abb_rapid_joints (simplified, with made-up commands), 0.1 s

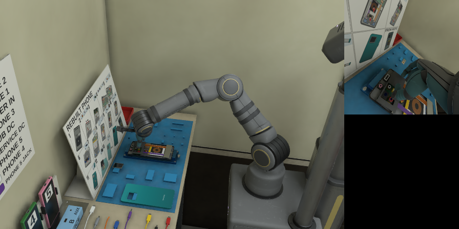R joints 37 42 58 91 108 -83 -49, 536 -69 40, 13 2 -99, -1 -100 -2, 12, tips 14 22 91, 14 56 92, 5 36 62. Torso joints 416. Base. Camera 265 979 928, 12 -81 -57, -99 -16 3
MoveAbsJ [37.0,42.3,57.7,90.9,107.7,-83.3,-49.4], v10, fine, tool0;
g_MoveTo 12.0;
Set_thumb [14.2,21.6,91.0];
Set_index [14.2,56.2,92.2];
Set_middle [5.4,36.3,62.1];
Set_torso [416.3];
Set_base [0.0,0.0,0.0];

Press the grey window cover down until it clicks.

MoveAbsJ [38.7,42.1,60.1,90.6,111.0,-82.1,-50.8], v100, fine, tool0;
g_MoveTo 9.0;
Set_thumb [14.2,23.6,91.0];
Set_index [14.8,55.2,91.7];
Set_middle [5.4,36.3,62.2];
